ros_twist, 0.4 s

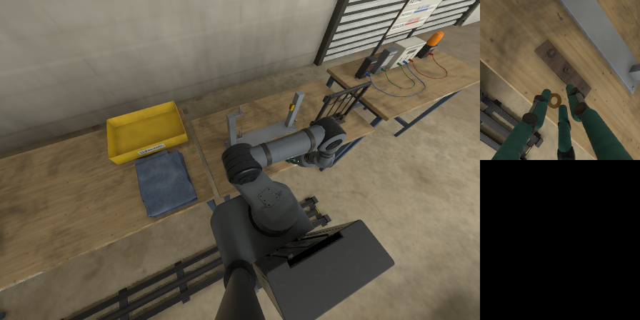R 336 -353 62, 54 0 -84, 84 0 54, 33. Base. Camera 0 142 929, 45 -20 -87, -41 -91 0

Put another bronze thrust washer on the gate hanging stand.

twist: {linear: {x: 0.000, y: 0.000, z: 0.020}, angular: {x: 0.00, y: 0.00, z: 0.00}}
gripper: {position: 0.029}
cmd_vel: {linear: {x: 0.000, y: 0.000}, angular: {z: 0.000}}
